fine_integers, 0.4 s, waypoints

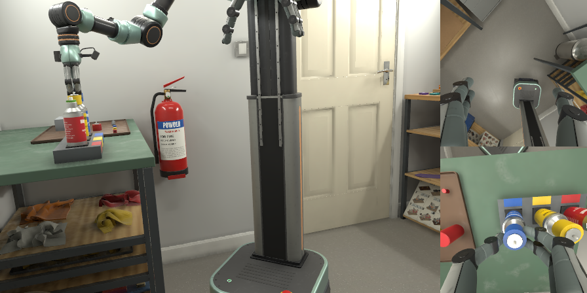R 514 -413 1025, 0 0 -100, 72 70 0, 27, tips 0 -22 145, 12 23 146, -12 21 147. L 596 233 1135, 0 0 -100, 0 -100 0, 126, tips 0 75 145, 12 -74 147, -12 -74 147. Base. Camera 1282 506 1058, -86 -48 -20, -47 88 -6
51410,-41285,102490,12212,28919,12,2665,0,-2179,14508,1151,2268,14626,-1152,2122,14658,59592,23296,113472,-31411,8,33,12610,0,7513,14545,1152,-7407,14654,-1151,-7407,14654,0,0,0

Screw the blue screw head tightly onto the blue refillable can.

51278,-41225,102491,22980,21424,-10,1231,0,-330,13808,1152,879,14228,-1151,672,14158,59638,23296,113450,-31418,9,20,12610,0,7516,14543,1152,-7410,14652,-1151,-7410,14652,-3,21,6
